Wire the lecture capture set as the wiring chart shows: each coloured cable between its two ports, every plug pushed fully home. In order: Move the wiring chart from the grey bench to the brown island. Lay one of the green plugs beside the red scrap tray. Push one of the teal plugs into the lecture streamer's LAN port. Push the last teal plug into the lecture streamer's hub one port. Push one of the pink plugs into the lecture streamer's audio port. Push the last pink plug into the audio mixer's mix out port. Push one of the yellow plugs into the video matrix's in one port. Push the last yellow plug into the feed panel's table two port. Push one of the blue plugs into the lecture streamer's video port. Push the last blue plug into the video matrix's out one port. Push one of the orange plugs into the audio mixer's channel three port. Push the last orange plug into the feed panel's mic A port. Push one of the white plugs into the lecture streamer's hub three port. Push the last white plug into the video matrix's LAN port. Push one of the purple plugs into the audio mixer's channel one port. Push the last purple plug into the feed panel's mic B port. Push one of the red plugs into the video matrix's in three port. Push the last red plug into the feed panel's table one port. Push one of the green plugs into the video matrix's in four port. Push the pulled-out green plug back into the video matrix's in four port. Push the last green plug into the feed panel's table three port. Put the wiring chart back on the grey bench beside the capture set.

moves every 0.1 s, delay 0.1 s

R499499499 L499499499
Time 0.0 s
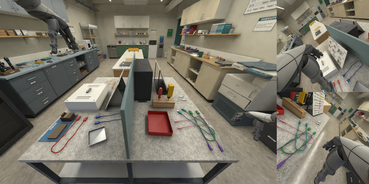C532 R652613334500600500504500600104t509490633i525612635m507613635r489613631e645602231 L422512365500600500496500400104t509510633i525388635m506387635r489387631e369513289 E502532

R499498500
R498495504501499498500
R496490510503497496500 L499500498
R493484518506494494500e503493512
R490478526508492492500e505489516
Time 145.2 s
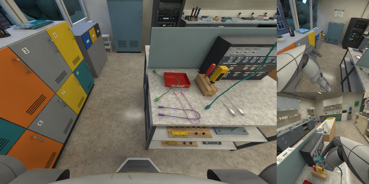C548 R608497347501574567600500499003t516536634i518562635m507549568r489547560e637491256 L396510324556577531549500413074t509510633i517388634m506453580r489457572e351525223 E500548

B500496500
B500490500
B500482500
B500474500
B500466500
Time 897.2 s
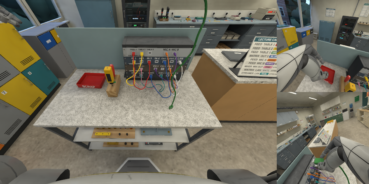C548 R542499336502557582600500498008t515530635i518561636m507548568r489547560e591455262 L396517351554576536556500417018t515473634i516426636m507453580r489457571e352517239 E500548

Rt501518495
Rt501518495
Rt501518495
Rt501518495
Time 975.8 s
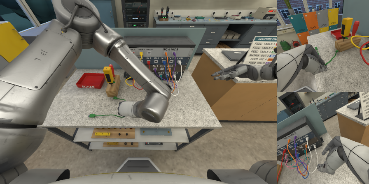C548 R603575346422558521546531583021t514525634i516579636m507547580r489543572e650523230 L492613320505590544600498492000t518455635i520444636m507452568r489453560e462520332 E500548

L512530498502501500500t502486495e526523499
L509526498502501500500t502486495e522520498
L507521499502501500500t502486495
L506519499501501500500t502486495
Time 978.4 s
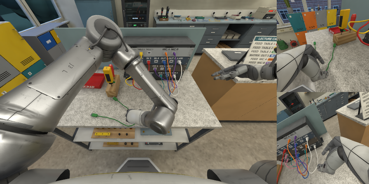C548 R603575346422558521546531583021t514525634i516579636m507547580r489543572e650523230 L497619318505588547599500489016t515472634i516426635m507453580r489457571e473527331 E500548

L492436514502507497500e471429483
L489436521504515493500e452432481
L487439525505523488500e428443481
L485441530506528485500e403458479
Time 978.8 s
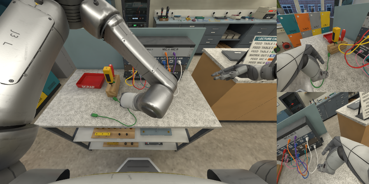C548 R603575346421558521546531583021t514525634i516579636m507547580r489543572e650523230 L495593325519585548596493474016t515472634i516426635m507453580r489457571e459501326 E500548

L484443533505529484500e385477474
L483445538503528483500e376494463
L482447541501528483500e380510454
L478453545499528483500e392527450
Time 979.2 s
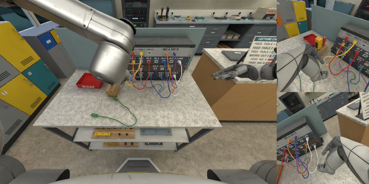C548 R603575346422558521546531583021t514525634i516579636m507547580r489543572e651523230 L491570340556575536574474438016t515472634i516426635m507453581r489457571e414489314 E500548

L473461550497528483500
L464475549495526483500
L456490545495524484500
L451501539494522486500
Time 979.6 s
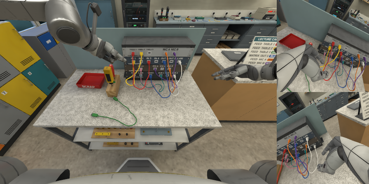C548 R603575346422558521546531583021t514525634i516579636m507547580r489543572e651523230 L479556359580560501534456417016t515472634i516426635m507453581r489457571e372508295 E500548

L449508533493520488500
L452512527493518489500
L460513520493516490500
L470511514494512492500
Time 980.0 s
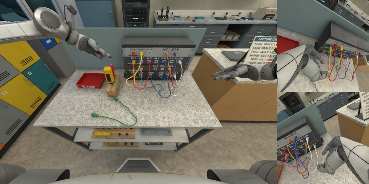C548 R603575346422558521546531583021t514525634i516579636m507547580r489543572e651523230 L462558369584549477508446416016t515472634i516426635m507453581r489457571e365522293 E500548

L485507507496507495500
L496503501
hold
hold
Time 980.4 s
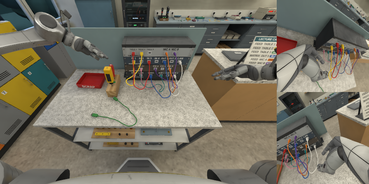C548 R603575345422558521546531583021t514525634i516579636m507547580r489543572e651523229 L456560372584543467498442419016t515472634i516426635m507453581r489457571e364529294 E500548

hold
hold
L499501500
L500501500
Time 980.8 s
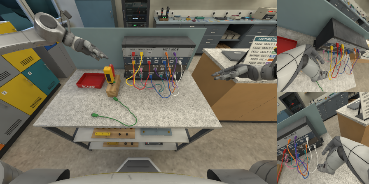C548 R603575346422558521546531583021t514525634i516579636m507547580r489543572e651523230 L456561372584543467498441419016t515472634i516426635m507453581r489457571e364530295 E500548

hold
hold
hold
R484489503502502497500i500499500
R466479507503505494500
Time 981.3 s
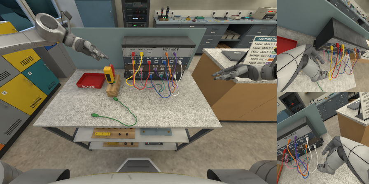C548 R603575345422558521546531583021t514525634i516579636m507547580r489543572e651523230 L456561372584543467498441419016t515472634i516426635m507453581r489457571e364530295 E500548

R450472510503507491500
R443470510503508489500
R438471510503509488500
R435474508504510487500e483470568
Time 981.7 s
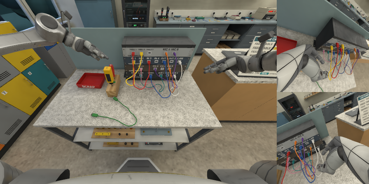C548 R586566350431566530556522580021t514525634i516579636m507547580r489543572e650519239 L456561372584543467498441419016t515472634i516426635m507453581r489457571e364530295 E500548

R432480504504511487500e470460580
R430486499503511487500e455454587
R429495493501510488500e440455589
R429501488501508490500e427459584
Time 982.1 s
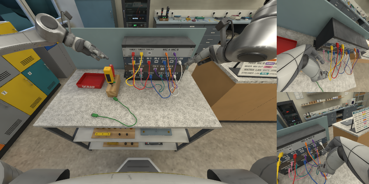C548 R560559353448574543570508571021t514525634i516579636m507547580r489543572e640505269 L456561372584543467498441419016t515472634i516426635m507453581r489457571e364530295 E500548

R430506483500505493500e422467572
R433509480e423477559
R436512478e423485550
R438515477500499500500e422491543
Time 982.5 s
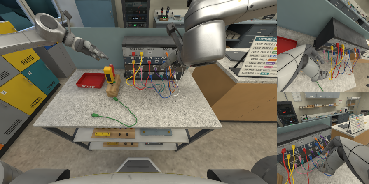C549 R528561347459579547575500566021t514525634i516579636m507547580r489543572e603488304 L456561372584542467498441419016t515472634i516426635m507453581r489457571e364530294 E500548

R440520477501497501500e424499537
R443524478502495502500e427507532
R447532478502493503500e430516529
R451538479502492503500
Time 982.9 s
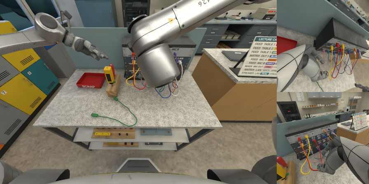C549 R506568339457577547573500568021t514525634i516579636m507547580r489543572e579488315 L456561372584542467498441419016t515472634i516426635m507453581r489457571e364530294 E500548

R455545481502492503500
R461550485503492503500
R468556493502494503500
R476560501501496502500
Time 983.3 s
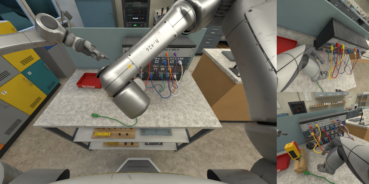C549 R486587332450574544565499576021t514525634i516579636m507547580r489543572e551501325 L457561372584542467498441419016t515472634i516426635m507453581r489457571e365530294 E500548

R485559511
R492555518e485543509
R497545520
R499535519
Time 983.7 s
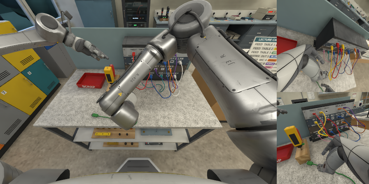C549 R477611336447573543563500578021t514525634i516579636m507547580r489543572e539521330 L457561372584543467498441419016t515472634i516426635m507453581r489457571e365530294 E500548

R501525516
R502519512
R503510507
hold
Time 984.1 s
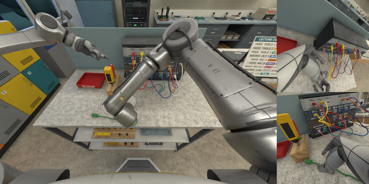C549 R476624343447573543563500578021t514525634i516579636m507547580r489543572e538531332 L457561372584543467498441419016t515472634i516426635m507453581r489457571e365530294 E500548

hold
hold
hold
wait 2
R503499500
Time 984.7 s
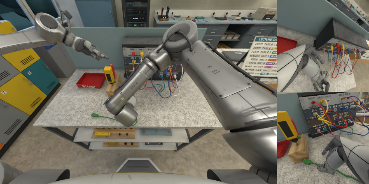C549 R477624343447573543563500578021t514525634i516579636m507547580r489543572e538531332 L457561372584542467498441419016t515472634i516426635m507453581r489457571e365530294 E500548

hold
hold
hold
R491502507
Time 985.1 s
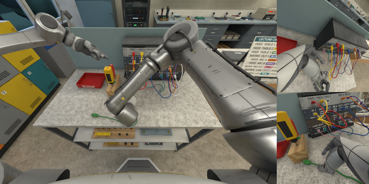C549 R477624344447573543563500578021t514525634i516579636m507547580r489543572e539530332 L457561372584542467498441419016t515472634i516426635m507453581r489457571e365530294 E500548

R480504515
R475506518500501500500
R476508518
R481510515
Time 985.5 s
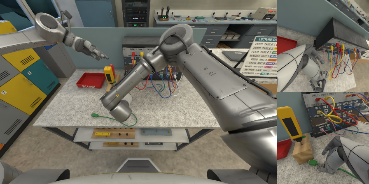C549 R469626350447573543564500577021t514525634i516579636m507547580r489543572e536533332 L457561372584542467498441419016t515472634i516426635m507453581r489457571e365530294 E500548

R485511512500500500500
R490511508
R493512505
R496511503
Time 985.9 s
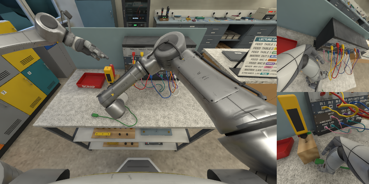C549 R463632355448573543564500577021t514525634i516579636m507547580r489543572e531539331 L457561372584543467498441419016t515472634i516426635m507453581r489457571e365530294 E500548

R499509501
R500505499
Ri500498500
R501503499t500503501i500495500
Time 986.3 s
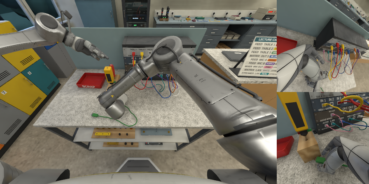C548 R462634356447573543564500577020t515526634i516578636m507547580r489543572e531541332 L457561372584543467498442419016t515472634i516426635m507453581r489457571e365530295 E500548

Ri500495500
Ri500494500
Rt501505500i500494500
Rt501505500i500494500
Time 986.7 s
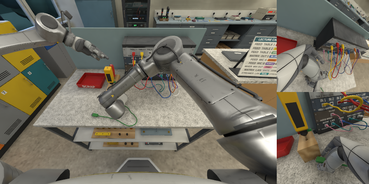C548 R462634356447573543564501577016t515527635i516573636m507547580r489543572e531541332 L457561372584542467498442419016t515472634i516426635m507453581r489457571e365530295 E500548

Rt501506500i500494500
Rt501506500i501494500
Rt501507500i501494500
Rt502508499i501494499
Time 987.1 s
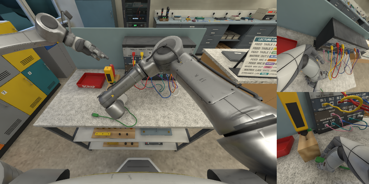C548 R462634356447573543563501577011t515529635i517565636m507547580r489543572e531541332 L457561372584542467498442419016t515472634i516426635m507453581r489457571e365530295 E500548

Rt501509499i500495500
Rt502511497i501493497m500500499r500500499
Rt503517495i502487495m500500497r500500497
Rt504522493i503482492m500500496
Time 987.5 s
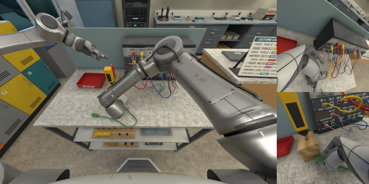C548 R462634356447573543563501577008t515530635i517561636m507547579r489543570e531541332 L457561372584542467498442419016t515472634i516426635m507453581r489457571e365530295 E500548

Rr500500497
Ri503484494m500500497r500500497
Rm500500497r500500497
Rt502522494i503483494m500500497r500500497
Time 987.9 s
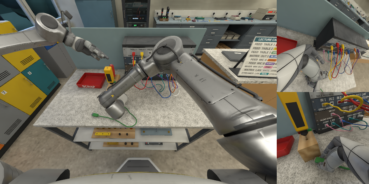C548 R462634356447573543563501577007t515530635i518561636m507547575r489543566e531541332 L457561372584542467498442419016t515472634i516426635m507453581r489457571e365530295 E500548

Rt502522494m500500497r500501497
Rt502522494m500500497r500501497
Rt502522494m500500497r500501497
Rt502522493m500500497
Rt503522493m500500497r500501498
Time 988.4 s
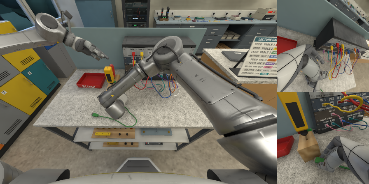C548 R462634356447573543563501577008t515530635i518561636m507547570r489545562e531541332 L457561372584542467498442419016t515472634i516426635m507453581r489457571e365530295 E500548

Rt503522494m500501498
Rt503522494m500501498r500502499
R502501500t503526492i504480491m500501499
R504492497t504535487i505471485
R506481493501501499500t504536486i503469484
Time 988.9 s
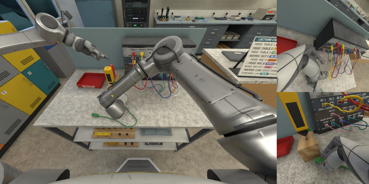C548 R462634356447573543563501577008t515531635i520561636m507548568r489546560e531541332 L457561372584542467498442419016t515472634i516426635m507453581r489457571e365530295 E500548

R506467488501504500500t504532488i499471486
R506459484501508500500t504528490i502475489
R505454481500513500500t504531489i504472487
R504453481500517500500t505534486i506469484
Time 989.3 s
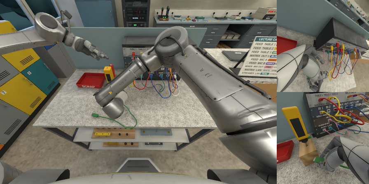C549 R464620351451573548569500572007t515532635i517562636m507549568r489547560e531530330 L457561372584542467498442419016t515472634i516426635m507453581r489457571e365530294 E500548

R503452483500518500500t505535486i507467483
R504451485500518500500t505535486e489474490
R507450487500518499500t505535486e486461484
R510450489500518499500t505535486e484448476
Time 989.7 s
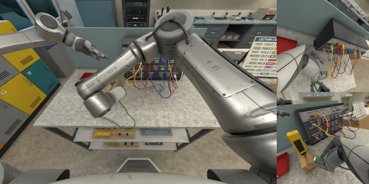C549 R466603345462573557583500555007t515532635i517562636m507549568r489547560e528522328 L457561372584542467498441419016t515472634i516426635m507453581r489457571e365530294 E500548

R513450491500517500500t505535486e490443473
R517451493500515500500t505535486e501451477
R523453495500514500500t505535486e509456479
R528457496500514500500t505535486e512457477
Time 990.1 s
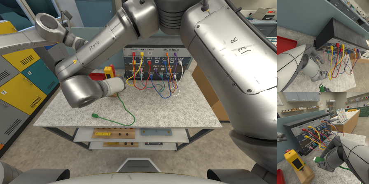C548 R473580342478573565595500532007t515532635i517562636m507549568r489547560e527496316 L457561372584542467498441419016t515472634i516426635m507453581r489457571e365530295 E500548

R535463497500514500500t505535486e516461480
R540470497500514500500t505535486e520466482
R545478498499514500500t505535486e523472485
R548484499499514499500t504535486e526482492
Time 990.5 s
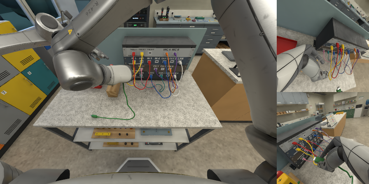C548 R488566341490573568599501514007t515532635i517562636m507549568r489547560e535481308 L457561372584542467498441419016t515472634i516426635m507453581r489457571e365530295 E500548

R550488500500515499500t504535486e530490500
R551492500500515500500t504535486e530493502
R552494500500515500500t504535486e526487494
R551495500499515500500t504535486e525488492
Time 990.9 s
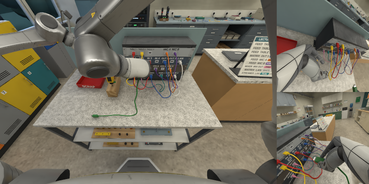C549 R508562341504573568600501494007t515532635i517562636m507549568r489547560e547475306 L457561372584542467498441419016t515472634i516426635m507453581r489457571e365530294 E500548

R551496499499515499500t504535486e528494497
R551497499500515499500t504535486
R552499500500515500500t504535486
R552501500500515500500t504535486
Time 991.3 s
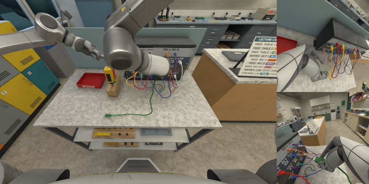C548 R527561341516573567597500476007t515532635i517562636m507549568r489547560e556473305 L457561372584542467498442419016t515472634i516426635m507453581r489457571e365530295 E500548

R551501499499514499500t504535486
R548500499500511499500t504535486e532502498
R544501498500507500500t504535486e531501495
R539501498t504535486
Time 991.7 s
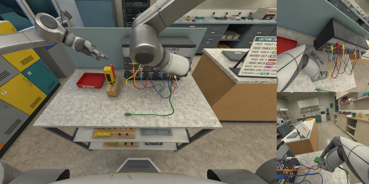C549 R548561340528573562591500459007t515532635i517562636m507549568r489547560e571474304 L457561372584542467498441419016t515472634i516426635m507453581r489457571e364530294 E500548

R534501498t504535486
R528501498t504535486
R517501499t503532488i506470486
Rt502524492i504478491m500500499r500500499
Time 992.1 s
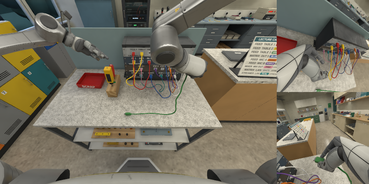C549 R562562340529573561590501457007t515532635i517562636m507549568r489547560e585474300 L456561372584542467498441419016t515472634i516426635m507453581r489457571e364530294 E500548

Rt501518495i503484494
R500499498t501518495
Rt501518495
Rt501518495
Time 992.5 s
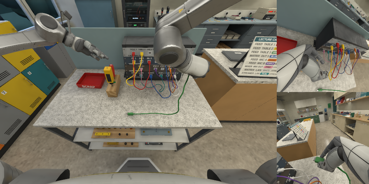C549 R563562340529573561590500457007t515531635i518562636m507549567r489547559e585474300 L456561372584542467498441419016t515472634i516426635m507453581r489457571e364530294 E500548

Rt501518495
Rt501518495m500500501r500500501
Rt501518495
Rt501518495
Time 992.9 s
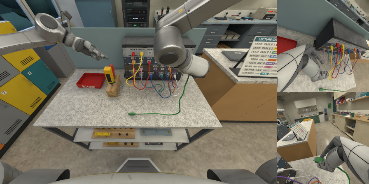C549 R563562340529573561590500457008t515531635i518562636m507549567r489547560e585474300 L456561372584542467498441419016t515472634i516426635m507453581r489457571e364530294 E500548

Rt501518495
Rt501518495
Rt501518495
Rt501518495
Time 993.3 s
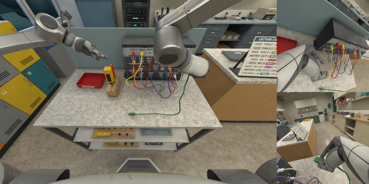C549 R563562340529573561590500457007t515531635i518562636m507549568r489547560e585474300 L456561372584542467498441419016t515472634i516426635m507453581r489457571e364530294 E500548

R496499502500498500500t501518495
R486499508499495500500t501518495
R476500514499492500500t501518495
R471500520499490501500t501518495
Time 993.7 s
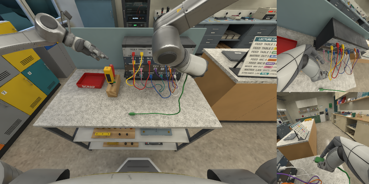C548 R559562342527574562592500461007t515531635i518562636m507549568r489547560e581475302 L456561372584543467498441419016t515472634i516426635m507453581r489457571e364530294 E500548

R470500524499489501500t502520494i503482493e481503509
R471500528498488501500t502523493i503478491e482504509
R473502530498487501500t502526491i503475489e484507510
R475506533499487501500t503529489i505473487
